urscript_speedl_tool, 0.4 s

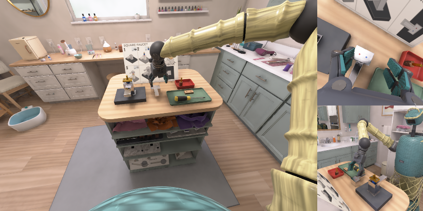R -11 369 669, -3 92 40, 95 -9 29, 87. Base. Camera 463, -2 65 76, 100 2 0

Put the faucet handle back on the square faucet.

speedl(in_tool([0.030, -0.040, 0.038, 0.04, 0.22, 0.41]), a=5)
rq_move(56)
set_base([0.000, 0.000, 0.000])
